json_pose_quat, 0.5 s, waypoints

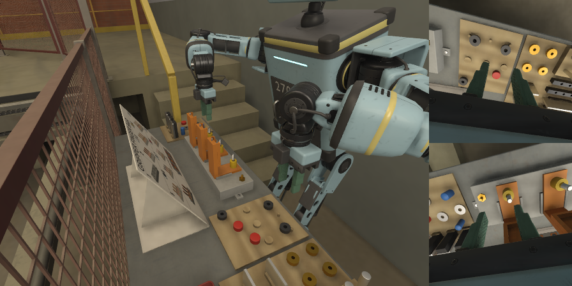R 379 -182 148, 0 0 -100, -1 100 0, 44. L 357 316 162, -1 1 -100, 0 100 1, 38. Base. Camera 683 643 546, -32 -79 -52, -92 40 -4
{"right": {"position": [0.379, -0.182, 0.148], "rotation": [0.001, -0.003, 1.000, 0.002], "gripper": 0.044}, "left": {"position": [0.357, 0.316, 0.162], "rotation": [0.007, -0.002, -1.000, -0.004], "gripper": 0.038}, "base": [0.000, 0.000, 0.000]}

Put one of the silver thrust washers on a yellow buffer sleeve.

{"right": {"position": [0.407, -0.314, 0.064], "rotation": [0.001, -0.002, 1.000, 0.001], "gripper": 0.048}}
